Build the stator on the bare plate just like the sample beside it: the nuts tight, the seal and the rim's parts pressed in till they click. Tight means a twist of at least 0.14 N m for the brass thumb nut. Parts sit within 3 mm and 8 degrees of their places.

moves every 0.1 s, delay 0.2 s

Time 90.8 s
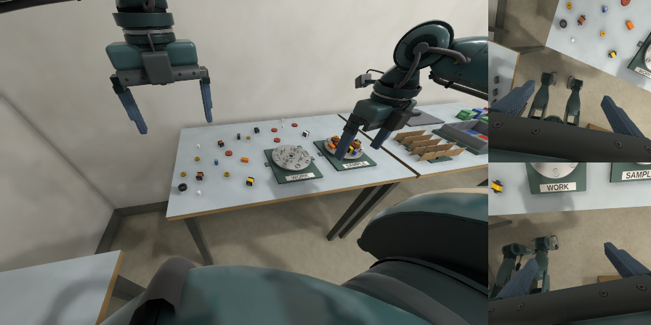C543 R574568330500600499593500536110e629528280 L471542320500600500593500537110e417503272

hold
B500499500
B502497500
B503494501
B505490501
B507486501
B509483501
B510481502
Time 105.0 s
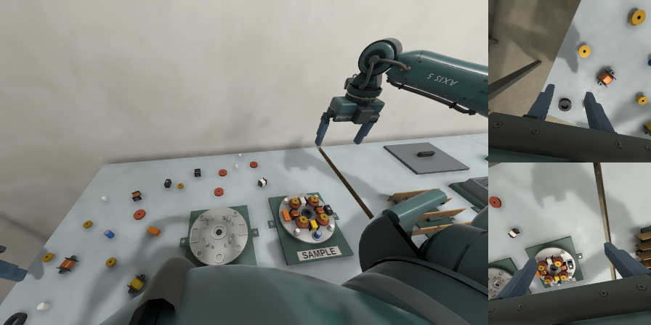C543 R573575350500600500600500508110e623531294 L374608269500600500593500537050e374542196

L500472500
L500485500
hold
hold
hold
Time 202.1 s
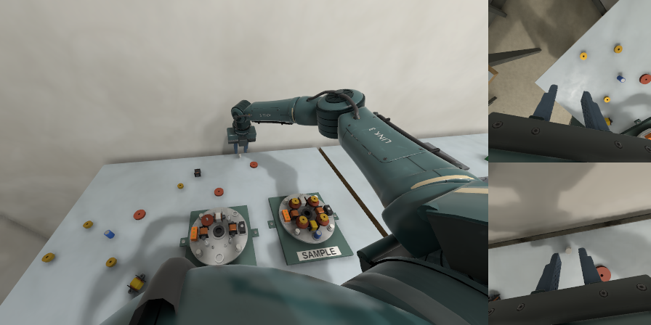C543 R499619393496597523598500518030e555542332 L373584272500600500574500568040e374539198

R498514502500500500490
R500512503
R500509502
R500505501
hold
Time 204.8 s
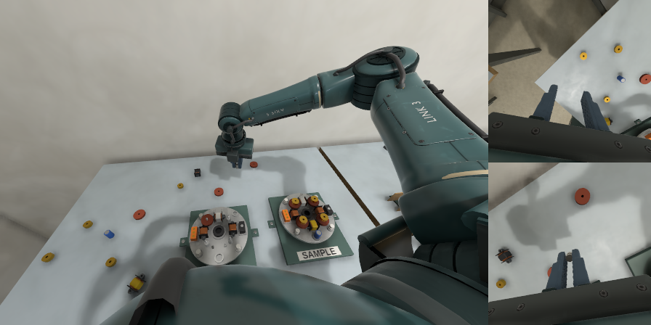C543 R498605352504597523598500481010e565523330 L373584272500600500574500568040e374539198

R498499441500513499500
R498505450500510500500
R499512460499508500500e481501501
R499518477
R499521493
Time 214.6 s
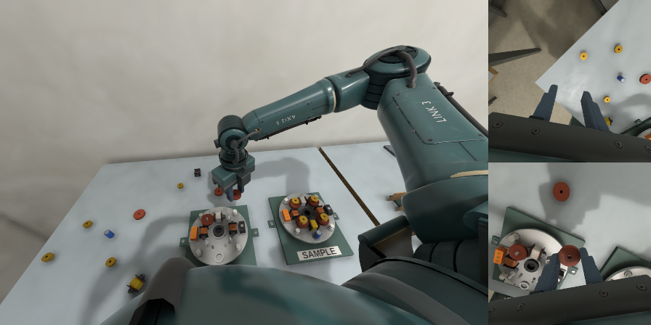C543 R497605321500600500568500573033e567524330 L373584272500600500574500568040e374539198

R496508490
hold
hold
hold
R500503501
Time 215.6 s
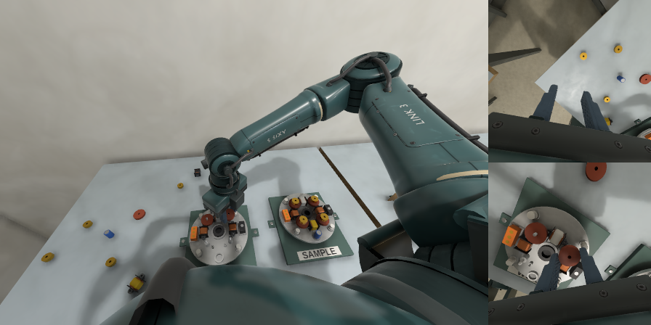C543 R493610310500600500560500580033e560526331 L373584272500600500574500568040e374539198

hold
hold
R500503500
R500505500
R500506500
R500506500
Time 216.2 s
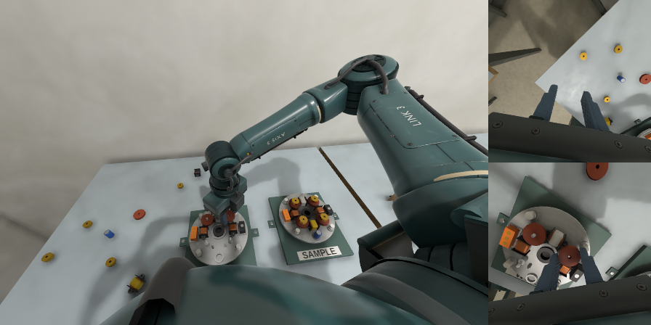C543 R493612310500600500560500580033e560527331 L373584272500600500574500568040e374539198

R500504500
hold
hold
R500501500500500500510
R500501500500500500508
hold
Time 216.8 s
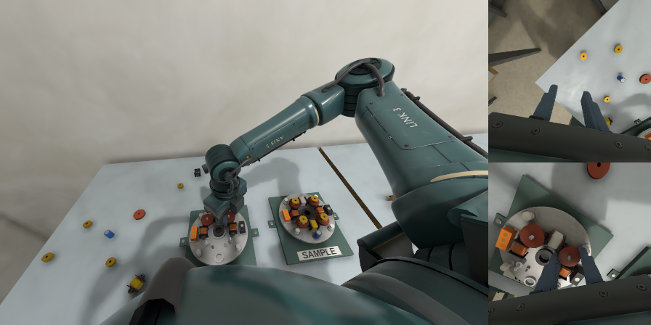C543 R493614310500600500560500580033e559529331 L373584272500600500574500568040e374539198

hold
R501499501 L504501504500497500500
R500496501 L510504511500494500500
R500491501500500501500 L519508521500488500500
R500485500 L527511531500480500500
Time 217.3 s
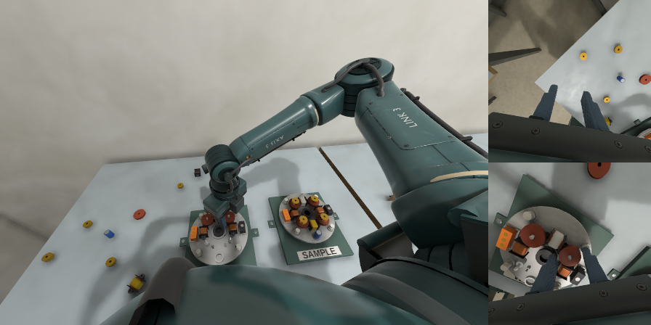C543 R494614310500600500560500580041e559528331 L374584272500600500573500569040e374539198

R506478503500502500540 L534513537500473500500
R516470508500505500540 L537514541501468500500
R530468514500509500540e541482490 L539515543501464500500e504495549
R544474521500513500540e555488484 L540515543500462500500e506495553
R553482525500516500540e562496479 L540515543500460500500
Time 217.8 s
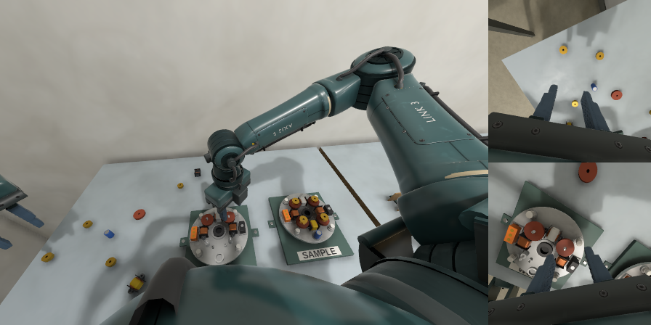C543 R497604311499600500563500578053e566524330 L388590289500600500540500592040e373537216

R557488527499518500539e563503474 L540515543501458500500
R556490527499519500500 L539515543501457500500
R557491527500521499500 L539515543501457500500
R557492527500521499500 L538515543501458500500
R557492528500521499500 L539515544501459500500
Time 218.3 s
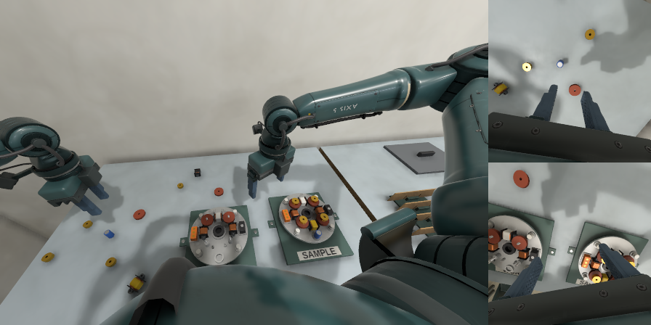C543 R523594325498600500583501556098e597522318 L409598312500600500468500595040e379537245

R557492528500521499500 L539515543501461500500
R556492528500520500500 L538516543501463500500
R555492527500518500500 L536517541501467500500
R552492526500516499500 L533518538501470500500
R543493522500513499500 L526519530500476500500
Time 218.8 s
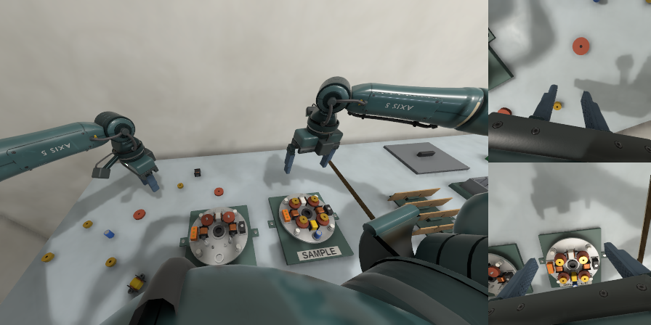C543 R553590340499600500598501520110e619532301 L430607336500600500413500548040e397541270

R532495516500509499500 L516518519500484500500
R519497509 L507513510501492501500
R508498504 L502507504501497501500
hold
hold
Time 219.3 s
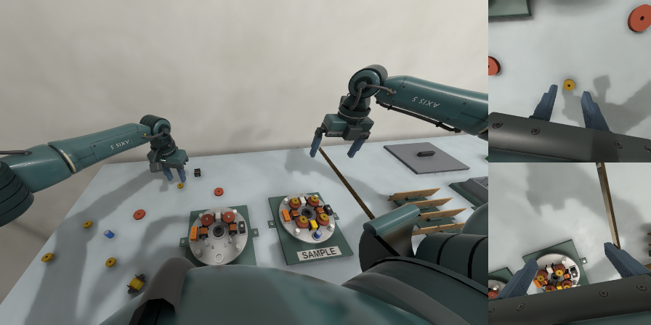C543 R573587349499600500600501501110e624537293 L442616349500600500401500513040e414548282

L499499500
R500500500500501500500
hold
L499499500
hold
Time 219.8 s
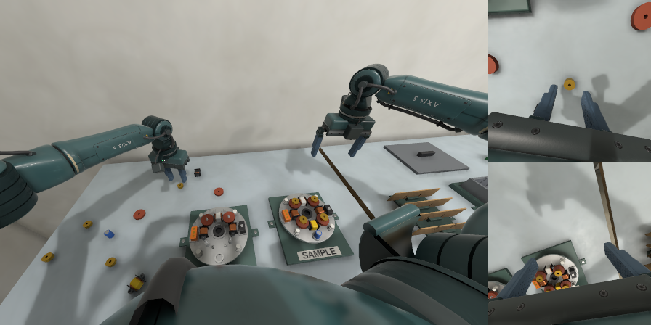C543 R574586350500600500600500500110e624537294 L442616350499600500401499513040e414548282

hold
hold
L500505499
L501511498500500499500
L501516498
L500518499500500500490
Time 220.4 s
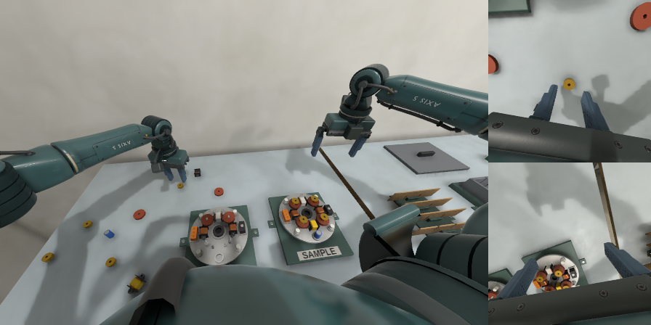C543 R574586350499600500600501500110e624537294 L442617350500600500401499513040e414548282

L500516500
L500511500
hold
hold
hold
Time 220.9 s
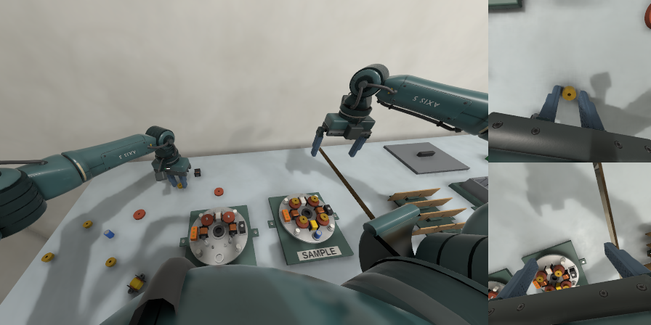C543 R574586350499600500600501500110e624537293 L442624349500600500401500513030e415552282

L500500500500500500486
hold
hold
hold
hold
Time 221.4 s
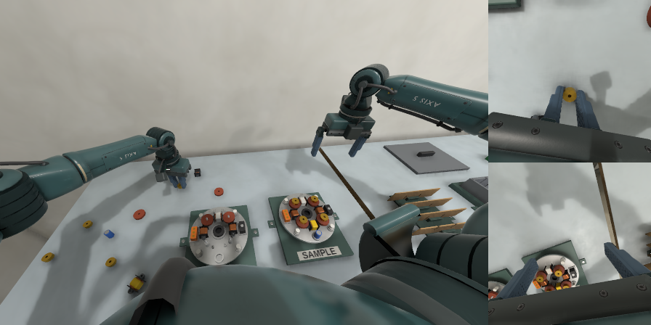C543 R574586350499600500600501500110e624537294 L442625349500600500401500513021e415552282

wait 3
L501501500
hold
hold
L500497500
L500492500
L500484501
L502478499500498500500
L509472493500492500500
L518469486500485500500e491479496
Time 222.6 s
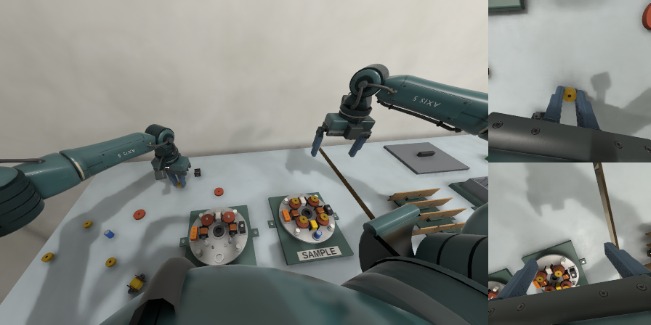C543 R574586350499600500600501500110e624537294 L442621349500600500401500513021e414551282

L528474478499475500500e495480499
Re499497499 L535482472499467500500
L539488470499462500500
L540491469500458500500
R500501499 L541494468500455500500
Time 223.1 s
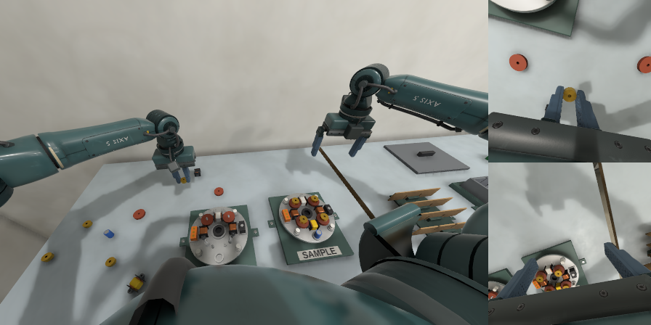C543 R574586350500600500600500500110e624537293 L453608340500600500402500478021e411541280

L540495469499455499500
L540495469499455499500
L540495469499457500500
L540497469500461500500
L537501471500466500500
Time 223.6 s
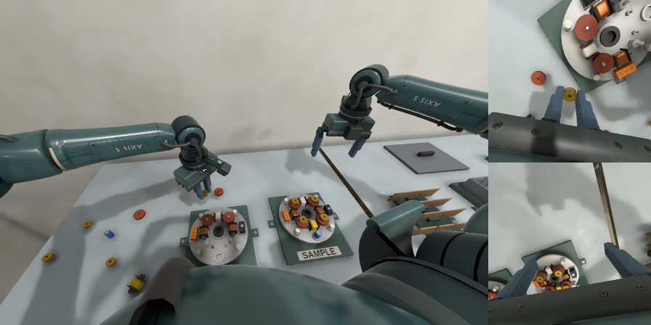C543 R574586350499600500600501500110e624536293 L475604324500600500447500415021e415537282

L528506478499476500500
L518510486499485500500
L509508493
hold
hold
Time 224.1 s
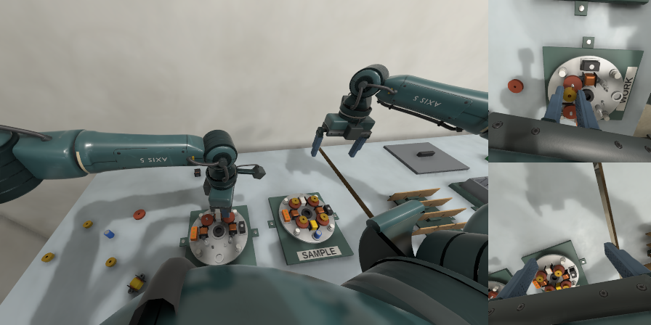C543 R574586350499600500600501500110e624536293 L491605312500600499495499400021e423537286

hold
L499501500501499500500
L499503500
L499506500501500500500
L500507500
L500504500
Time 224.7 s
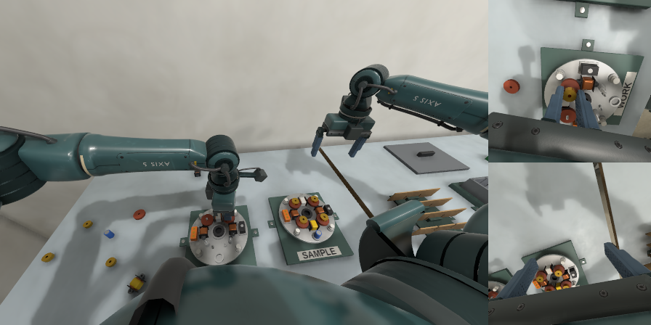C543 R574586350499600500600501500110e624536293 L492607311500600500500500400021e424538286

hold
hold
L500502500
L500502500500504500500
L500503500500525500500
L500503500500547500500
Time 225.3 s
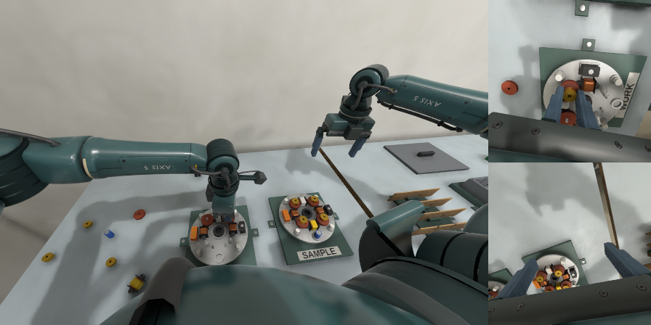C543 R574586350499600500600501500110e624536293 L492609311500600501499501400021e424539286

L500503500500558500500
L500503500500561500500
L500503500500561500500
L500503500500561500500
L500503500500561500500
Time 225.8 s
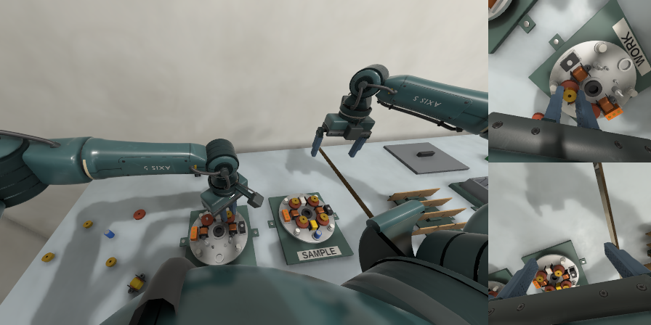C543 R574586350499600500600501500110e624536294 L492609311500600501421500438021e423539286

L500503500500561500500
L500503500500561500500
L500503500500561500500
L500503500500561500500e500499500
L500503500500560500500
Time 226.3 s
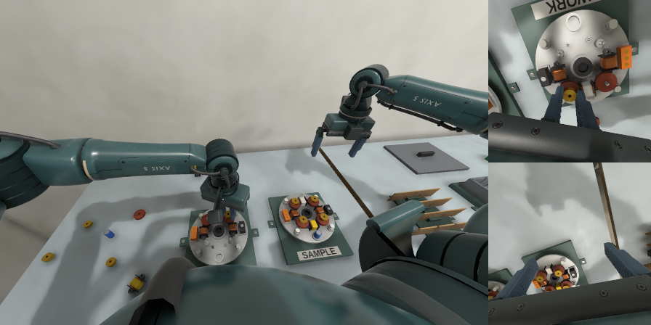C543 R574586350499600500600501500110e624536293 L492609311500600501410500543021e423540286

L500503500500560500500
L500503500500561500500
L500503500500561500500
L500503500500561500500
L500503500500561500500
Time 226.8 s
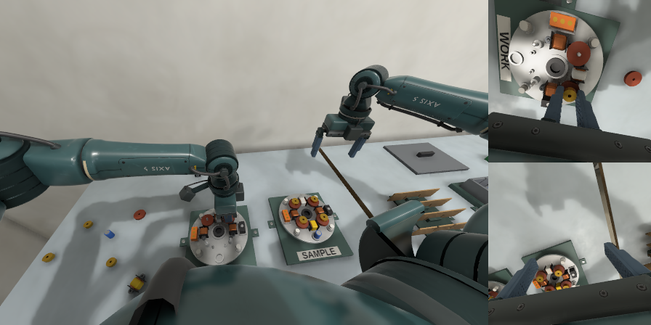C543 R574587350499600500600501500110e624536293 L492610311500600501498499600021e423540286

L500503500500561500500
L500503500500561500500
L500503500501561500500
L500503500501561500500
L500503500500561501500
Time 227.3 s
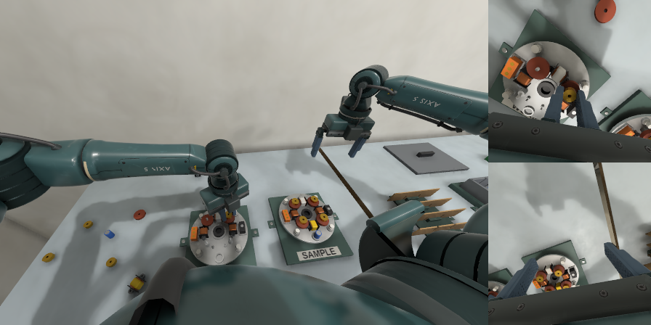C543 R574587350499600500600501500110e624536293 L492610311500600500589499546021e423540286

L500503500500561501500
L500503500500561500500
L500503500500561500500
L500503500500556501500
L500503500500536501500
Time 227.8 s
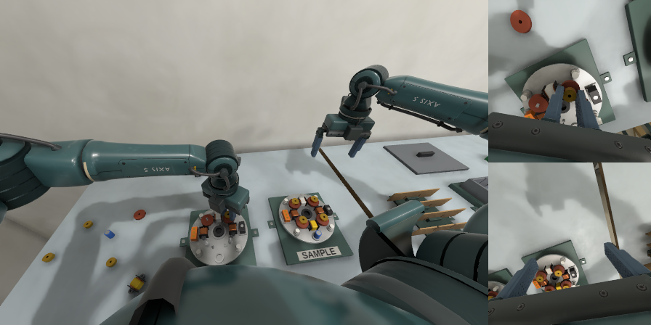C543 R574587350499600500600501500110e624536293 L492610311501600501581500441021e423540286

L500503500500514500500
hold
hold
L500501500500476500510e500498500
L500500500500451500508
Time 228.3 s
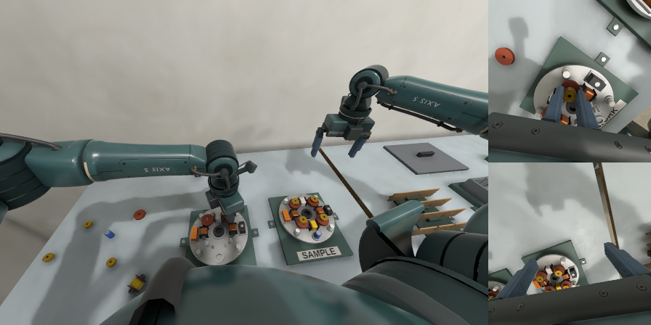C543 R574587350499600500600501500110e624536293 L492610311500600501549501413021e423540286

L500500500500440500500
L500500500500440499500
L500499500500440499500e501496500
L500500500500439499500
L500500500499440500500
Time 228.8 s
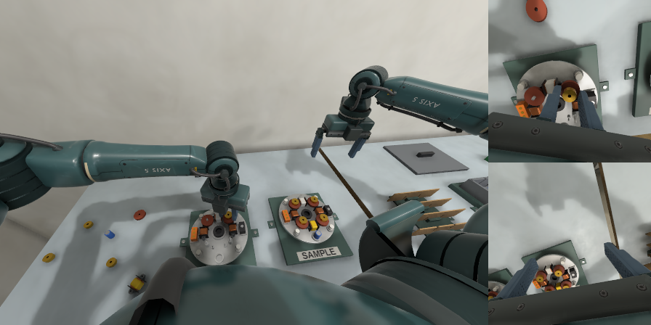C543 R574587350499600500600501500110e624536293 L492610311500600501599500484029e423540286

L500499500499440500500
L500500500500439500500
L500500500500440500500
L500500500500440499500
L500500500500440499500
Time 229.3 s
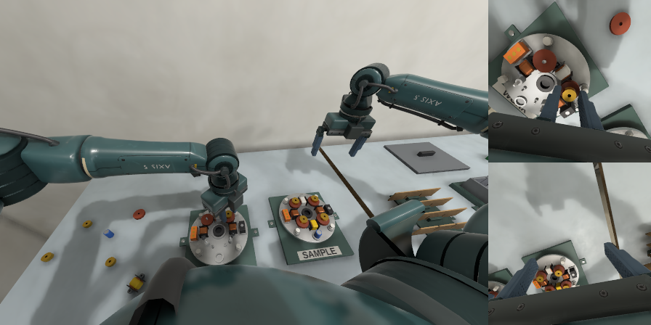C543 R574586350499600500600501500110e624536293 L492609311500600501557500582029e424538286

L500500500500440500500
L500500500500439500500
L500500500500439500500
L499500500500440500500
L500500500500440500500
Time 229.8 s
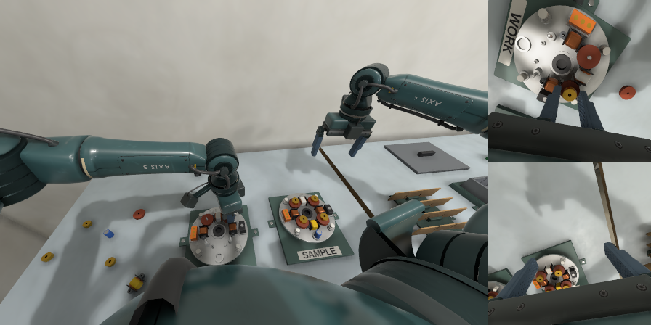C543 R574586350499600500600501500110e624536293 L492609311500600501452500588029e423538286

L500500500500439500500
L500500500500439500500
L500500500500439499500
L500501500500440499500e500497500
L500501500500440500500
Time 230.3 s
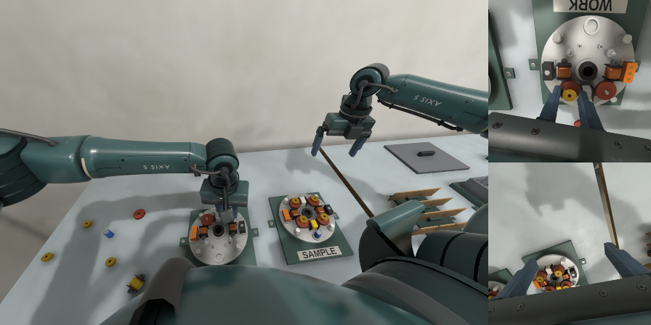C543 R574586350499600500600501500110e624536293 L492609311500600501400500495029e423538286

L500500500500439500500
L500500500500447500488
L500500500500489500500
L500500500500534500500
L500500500500556500500
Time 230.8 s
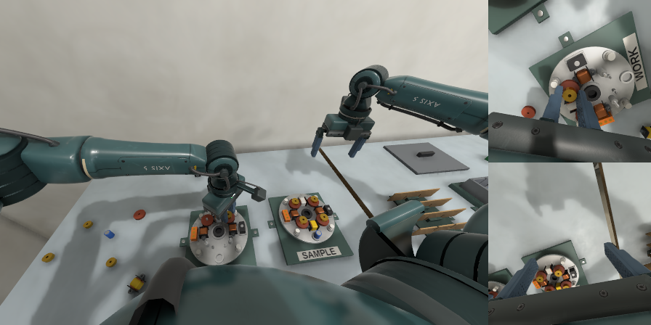C543 R574587350499600500600501500110e624536293 L492610311500600501449501414021e424538286

L500500500500560500500
L500500500500560500500
L500500500500561501500
L500500500500561501500
L500500500500561500500
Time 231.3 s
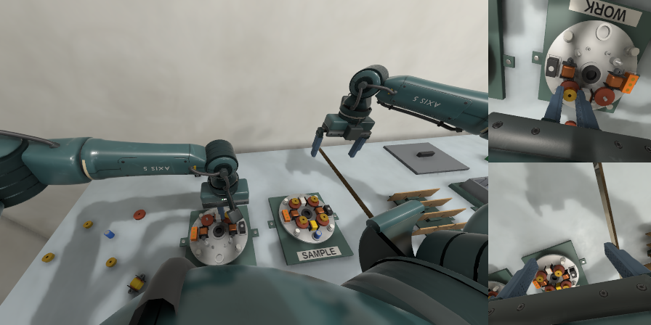C543 R574587350499600500600501500110e624536293 L492610311501600501401501487021e423539286

L500500500500560500500
L500500500500560500500
L500500500500560500500
L500500500501560500500
L500500500501561500500e500498500
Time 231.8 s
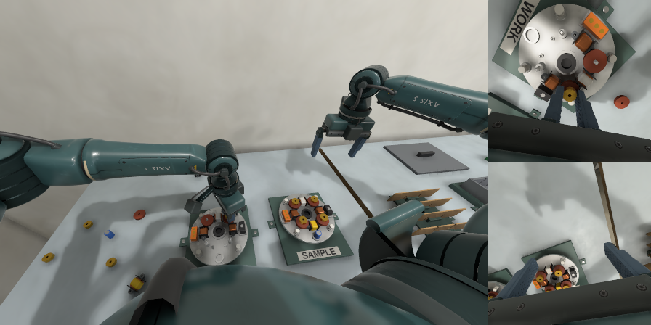C543 R574587350499600500600501500110e624536293 L492610311500600500455500589021e423540286

L500500500501561501500
L500500500501560501500
L500500500500560500500
L500500500500561500500
L500500500500561500500
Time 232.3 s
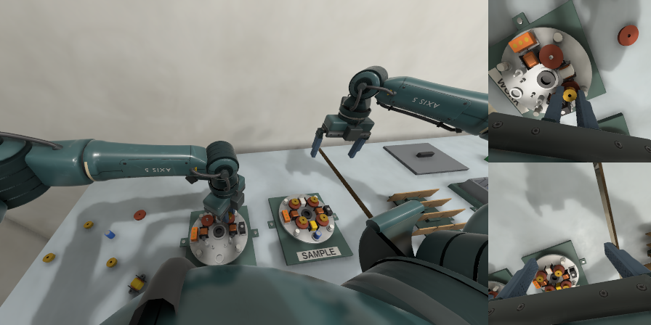C543 R574587350499600500600501500110e624537293 L492610311500600501560499580021e423540286

L500500501500561500500
L500500501500560501500
L500500501501560501500
L500501501501561500500
L500501501500560500500
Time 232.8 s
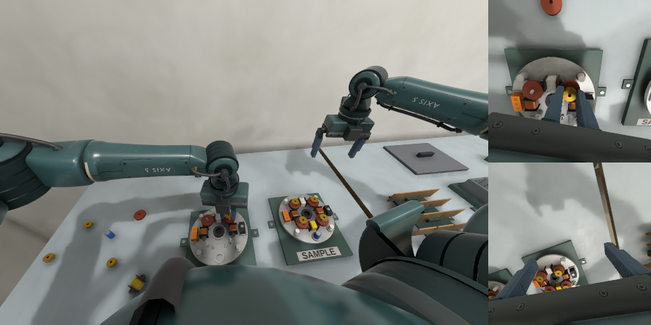C543 R574587350499600500600501500110e624537293 L492610311500600500598500481021e423540286

L500501501500556500500
L500501500500536500500
L500500500500513500500
hold
hold
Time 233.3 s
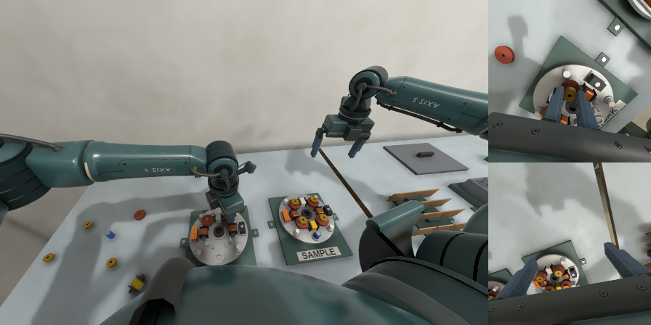C543 R574587350499600500600501500110e624537293 L492610311500600500549500413021e423541286

L500500500500476500510
L500500500500451500508
L500500500500440500500e501496500
L500500500500439500500
L501500500500439500500
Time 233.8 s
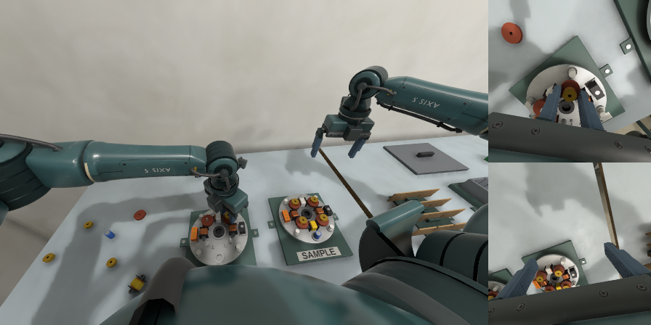C543 R574587350499600500600501500110e624536293 L492610311500600500582500443029e423541286

L500500500500440500500
L500501500500440499500
L500500500500440499500
L500500500500439500500
L500500500500439500500
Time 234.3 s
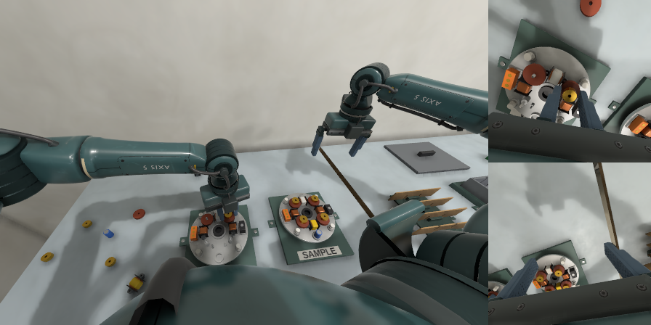C543 R574586350499600500600501500110e624536293 L492609311500600501587499548029e423538286

L500500500500439500500
L500500500500440499500
L500500500500439499500
L500500500500440500500
L500500500499440500500
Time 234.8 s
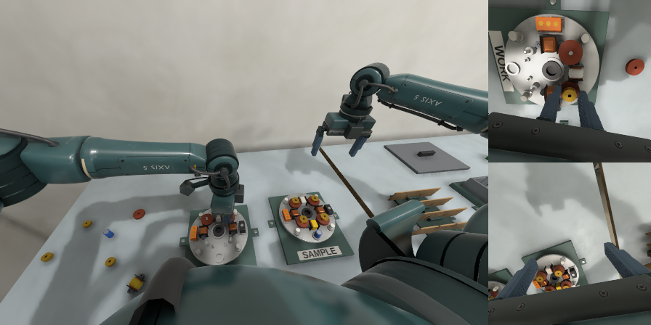C543 R574586350499600500600501500110e624536293 L492609311500600501494499600029e423538286

L500500500500439500500
L500500500500439500500
L500500500500440499500
L500500500500440499500e500497500
L500500500500440500500
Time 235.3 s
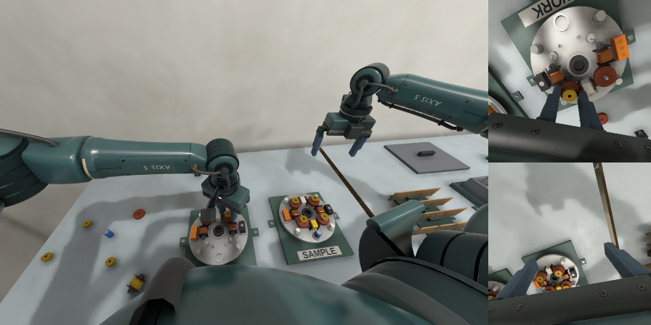C543 R574586350499600500600501500110e624536293 L492609311500600501408500539029e424539286

L500500500500440500500
L500501500500440500500
L500500500500439500500
L500500500500447500488
L500500500500489500500
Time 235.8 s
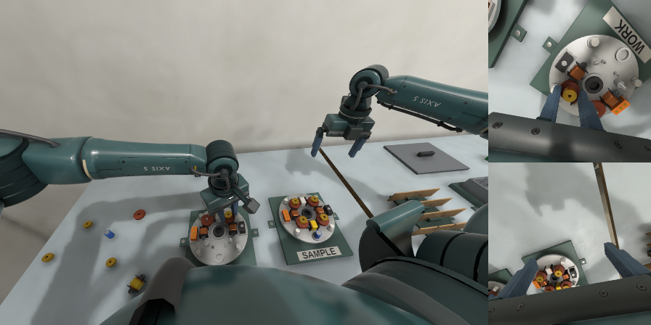C543 R574587350499600500600501500110e624536293 L492610311500600501424501435029e423539286

L500500500500534500500
L500500500500556500500
L500500500500560500500
L500500500500560500500
L500500500500561500500
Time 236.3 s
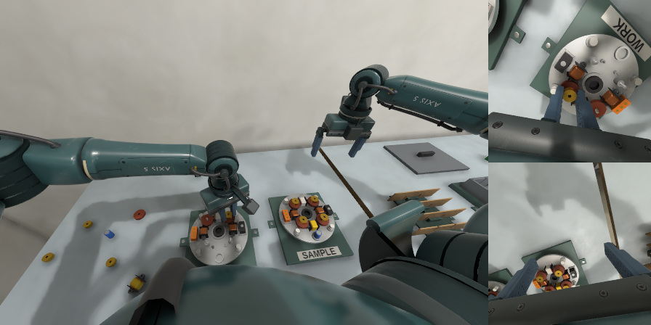C543 R574587350499600500600501500110e624536293 L492610311500600501410501456021e423539286

L500500500500561501500
L500500500500561501500
L500500500500560500500e500498500
L500500500500561500500
L500500500500560500500
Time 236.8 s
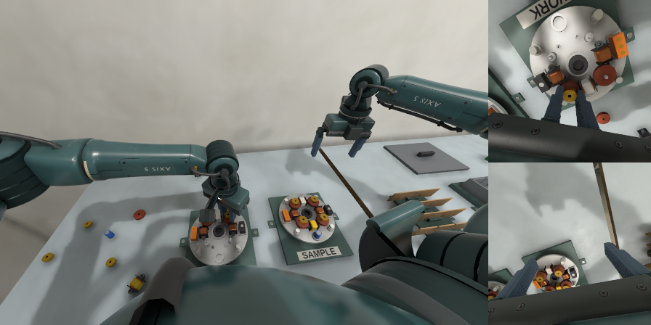C543 R574587350499600500600501500110e624536293 L492610311500600501414500552021e423540286

L500500500500560500500
L500500500501561500500
L500500500501561500500
L500500500500560500500
L500500500500560501500
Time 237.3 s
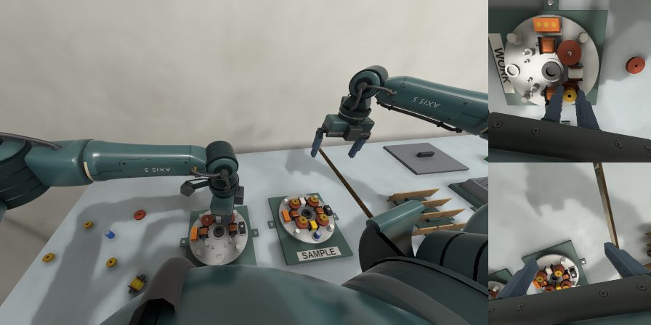C543 R574587350499600500600501500110e624536293 L492610311500600501520499598021e423540286

L500500500500561501500
L500500500500561500500
L500500500500560500500
L500500500500560500500
L500500500500560500500
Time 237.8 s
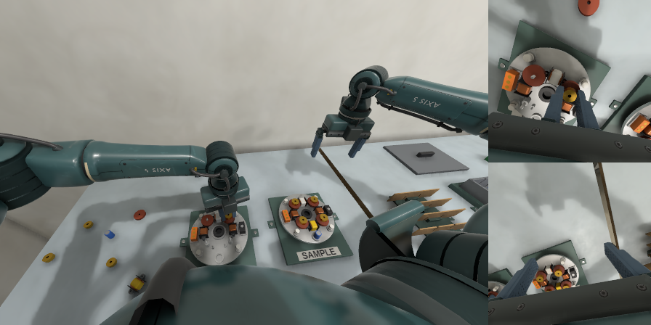C543 R574587350499600500600501500110e624536293 L492610311500600501597500525021e423540286

L500500500500560500500
L500500500501561500500
L500500500501556500500
L500500500500536501500
L500500500500514501500
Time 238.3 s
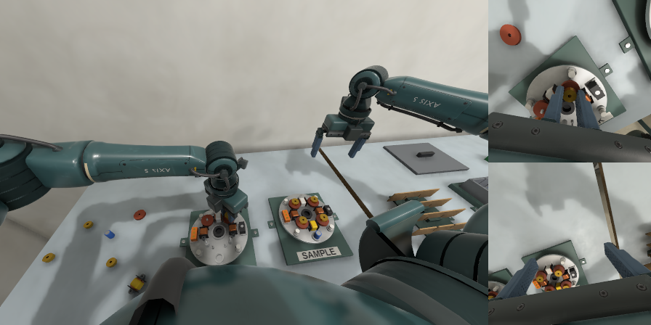C543 R574587350499600500600501500110e624536293 L492611311501600501566500425021e423541286

hold
hold
L500500500500475500510
L500500500500450500508e500498500
L500500500500440500500
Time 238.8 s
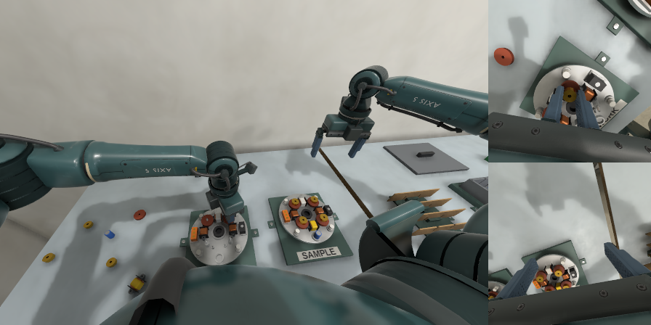C543 R574587350499600500600501500110e624536293 L492611311500600500551500414021e423541286

L500500500500440500500
L500501500500440500500
Re499500500 L500500500500439499500e500497500
L500500500500439499500
L500500500500440500500
